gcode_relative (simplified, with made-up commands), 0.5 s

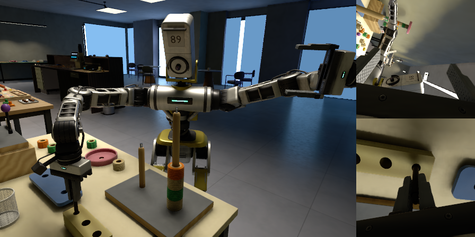R 566 -275 112, 0 0 -100, -22 -97 0, 10. L 480 343 499, -1 -100 2, 14 2 99, 110. Base. Camera 1105 89 533, -96 -9 -28, -10 99 2

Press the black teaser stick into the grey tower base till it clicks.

T1 G91 G1 X-60.3 Y24.9 Z54.0 A-0.1 B-0.3 C8.0 S0.1
